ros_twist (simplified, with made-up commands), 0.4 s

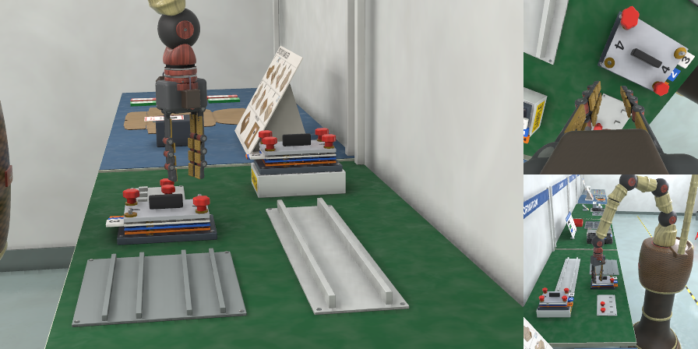R 519 147 904, 0 1 -100, -89 -46 0, 41. Base. Camera 469 -1563 1277, 12 97 -22, 99 -12 -2

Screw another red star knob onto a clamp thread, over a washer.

twist: {linear: {x: -0.027, y: 0.150, z: 0.001}, angular: {x: -0.01, y: -0.01, z: 1.73}}
gripper: {position: 0.041}
cmd_vel: {linear: {x: 0.000, y: 0.000}, angular: {z: 0.000}}
